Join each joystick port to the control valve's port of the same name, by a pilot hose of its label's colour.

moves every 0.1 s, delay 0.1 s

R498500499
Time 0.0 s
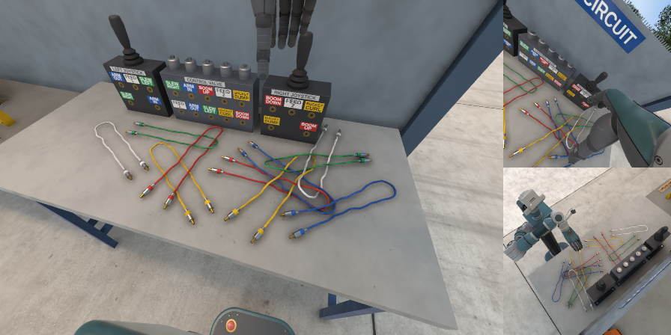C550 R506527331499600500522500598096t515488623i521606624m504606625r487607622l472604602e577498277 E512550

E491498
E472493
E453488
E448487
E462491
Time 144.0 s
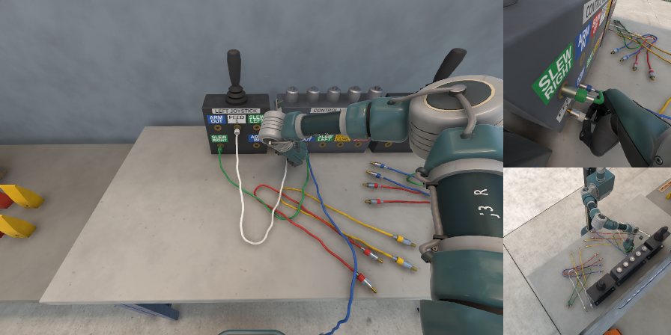C547 R530620378481589543598520501000t518538605i519555607m507544569r490540561l479540555e571539309 E500547

hold
Rm500500497r500501497l500500498
hold
R499497500
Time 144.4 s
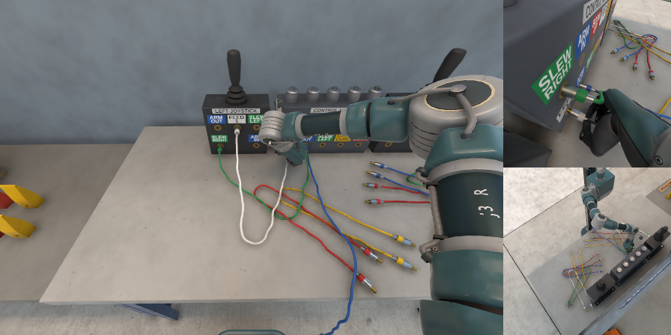C547 R530620378481589543598520501000t518538605i519555607m507544566r491540558l479540553e571539309 E500547

R500496501m500501498r499501499l500501499
R500495503
R500496505
R499497507i505478484r500501499l500501499
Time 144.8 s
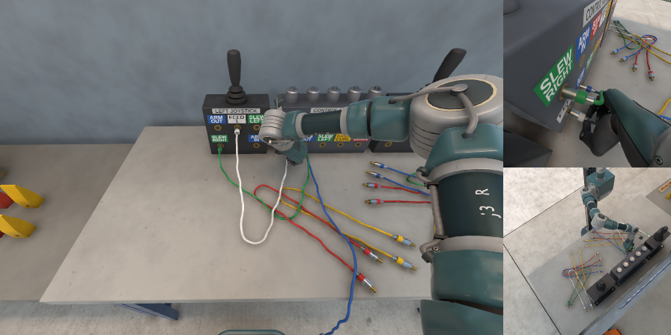C547 R530620378481589542598520501000t518538605i519555607m507544563r490541557l479541552e571539310 E500547

R499498509
hold
R499497508
hold
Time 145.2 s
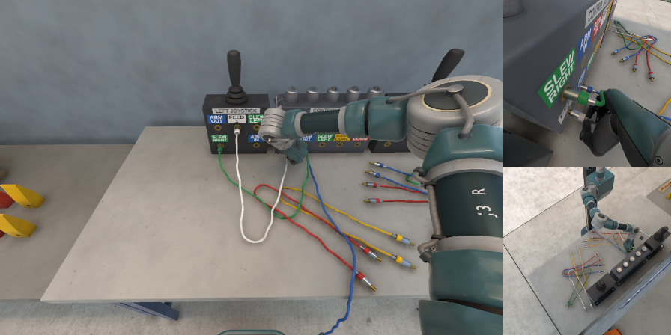C547 R530620380481589542598520500000t518538605i519555607m507545563r490542556l478542551e570539311 E500547

hold
R499497509
R499498511
R499498513
R499497514
hold
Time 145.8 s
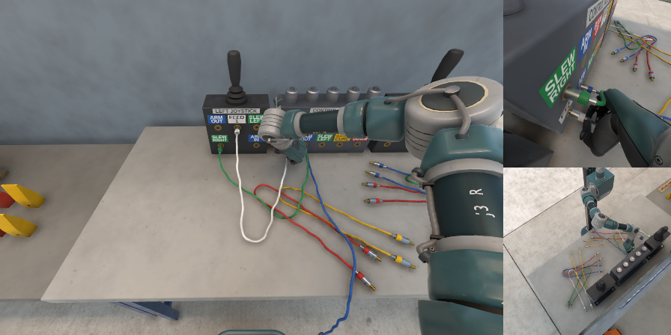C547 R530620381482589542598520500000t518538605i519555607m507545563r490542556l478542551e570540312 E500547

hold
R499498513500499500500
R499497512
R499498513
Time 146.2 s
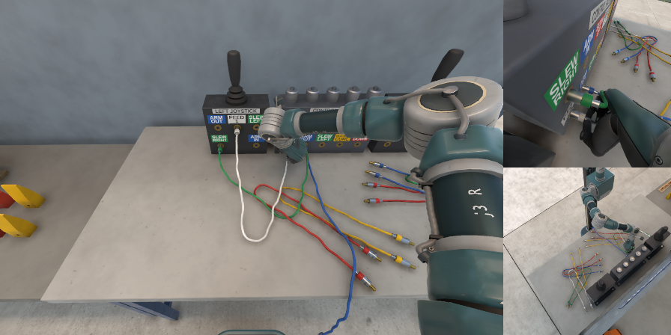C547 R530620381482589542598520500000t518538605i519555607m507545563r490542556l478542551e569540312 E500547

R499498514
hold
hold
R500498507t503519488i505481487r500501500l500500501
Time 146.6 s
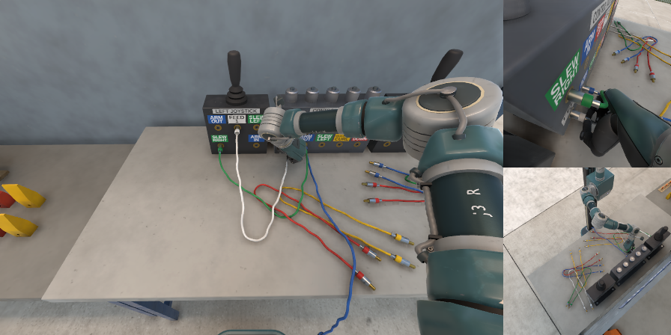C547 R531620382482589542598520500000t518538605i519555607m507545563r490542556l478542551e569540312 E500547

R500499501t501508495i502492494m500499505r500499504l501498502
R500499499t500495501i499506500m499501507r500498508l500499504
R499499498t500489503i499511501m499499510l500498505
R499496496t500488504i498511501r500499503
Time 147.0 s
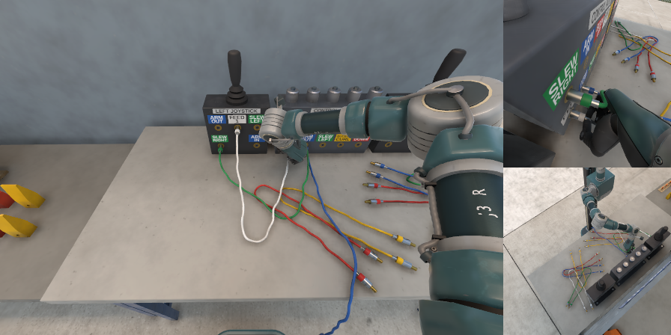C547 R531620380481589542598520501000t518538604i519557607m507544567r490541560l479540553e570539310 E500547

R499493491t500492502i499510501m500499504r500500502l500500502
R497488484t500498499i499506500r500500502l501500502
R493482479m500500501
R486474476499500499500i500499500r500500502
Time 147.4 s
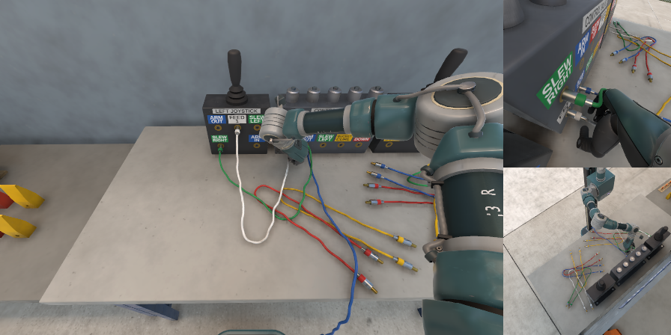C547 R530617376481589542598520501014t518527607i517569608m506543574r490540564l478540557e572537308 E500547

R483469473498500498500i500497500l500500502
R485469465498499497500i501496500e500477493
R491473456497499497500i500497500e505477490
R505479451496499497500e515481486
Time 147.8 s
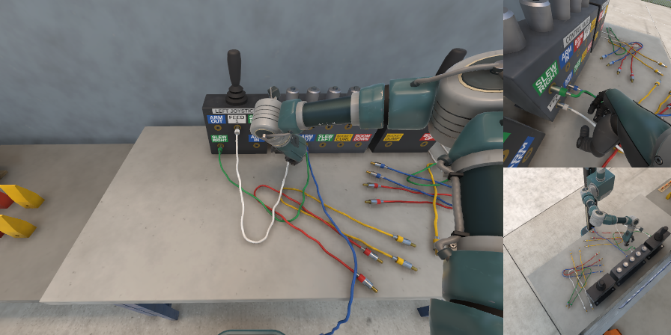C547 R525606365483590541598518501013t518527606i517567608m506543574r490540566l479539559e573529306 E500547

R518486451495499497500e525487482
R532494456494500497500e532493478
R540501465494500496500
R544512480494500496500
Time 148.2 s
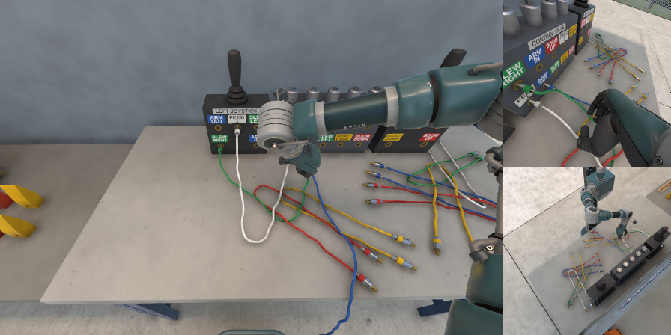C547 R532599346486593535599514501012t518528606i517566608m506543574r490540566l478539560e582522299 E500547

R543522493495499495500
R532528503
R518529506
R507524506
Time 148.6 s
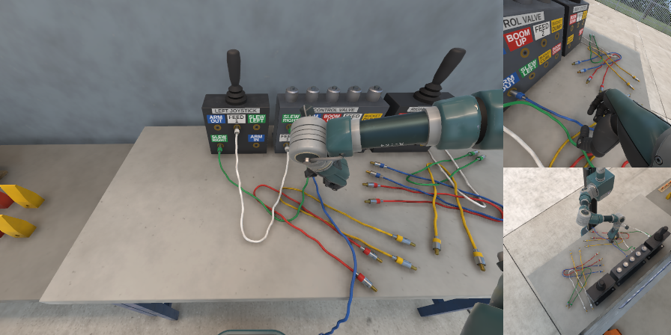C547 R549607341491595529600509502012t518528606i517566608m506543574r490540566l478539560e593527293 E500547

R502516504
R500507501
hold
hold
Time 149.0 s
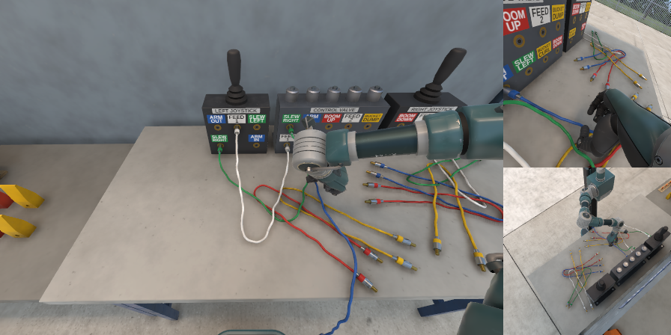C547 R551615343491595529600509502012t518528606i517566608m506543574r490540566l478539560e593531294 E500547

hold
R498506506499500499500
R497514511
R496523513498500498500
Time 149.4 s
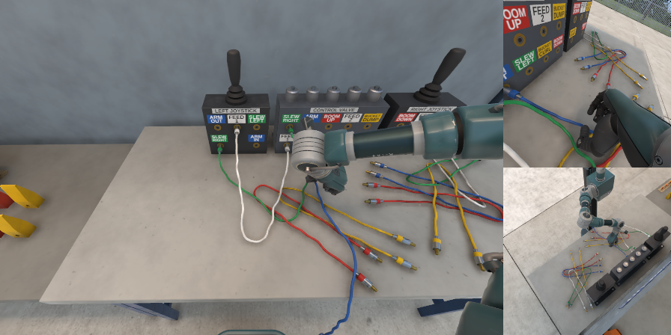C547 R551617345492596528600508501012t518528606i517566608m506543574r490540566l478539560e592531295 E500547

R497527511498500497500e490523514
R497524507498500498500e495525510
R498516502e499520505
R499507499
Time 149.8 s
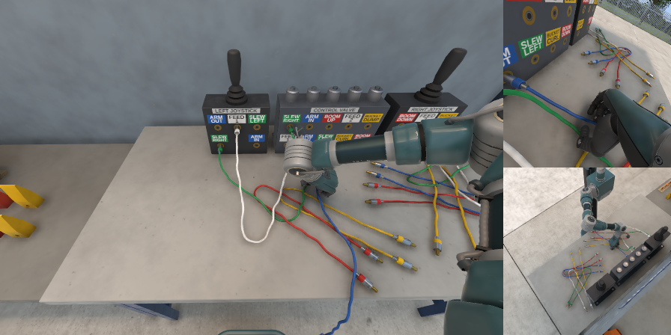C547 R550627349495597525600505501012t518528606i517566608m506543574r490540566l478539560e589539300 E500547

hold
hold
Rt499501500
Rt499502500i500497500
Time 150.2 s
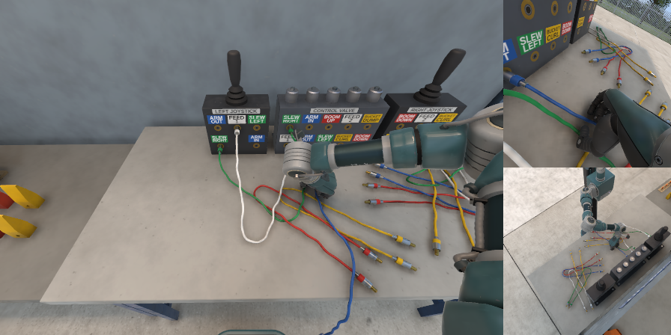C547 R550628349495597525600505501012t518527606i517566608m506543574r490540566l478539560e589542300 E500547

Rt500504500i501495500
Rt500504500i501495500
Rt500504500i501495500
Ri501495500
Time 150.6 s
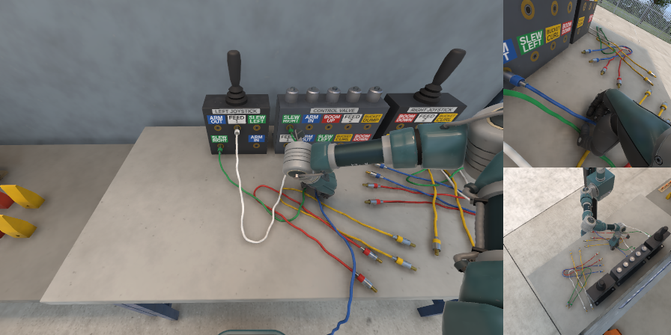C547 R550628349494597525600505501007t518531606i518562608m506543574r490540566l478539560e589542300 E500547

Rt500502500i500495500
Rt500502500i500495500
Rt500503500i500495500
Rt500504500i501495500
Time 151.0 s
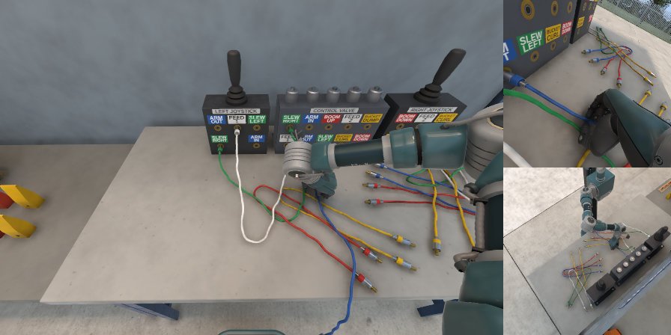C547 R550628349494597525600505501001t518533607i519556608m506543574r490540566l478539560e589542300 E500547

Rt500504500i501495499
R499500500t500504500i501495499
Rt499504499i500495498
hold
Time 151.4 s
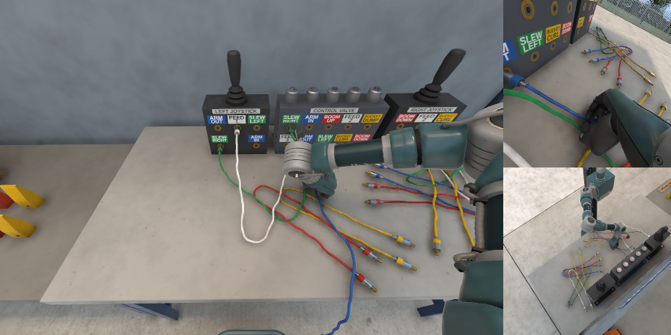C547 R550628349495597525600505501000t518536607i520551608m506543574r490540566l478539560e589542300 E500547

Rt500503498
Rt501509494i502491494m500500497r500500497l500500498
Rt502515491i503487490l501500497
Rt502516491i503486490m500500497r500500497
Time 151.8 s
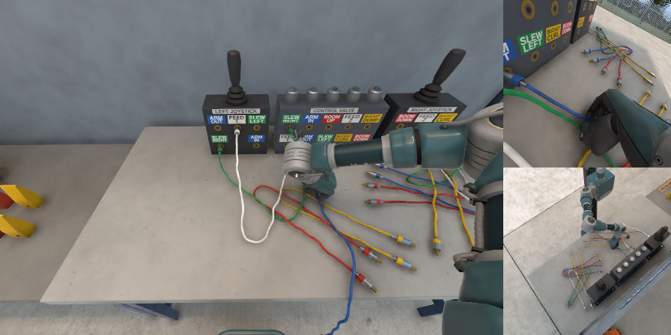C547 R550628349494597525600505501000t518537606i519550607m506543573r490540565l478540559e589542300 E500547

Rm500500497r500500497l501501497
R499498499m500500497r500500497
R499495497t502514492i503488491m500500497r500500497l500500498
R500489495i503487491m500500497r500500497l500500498
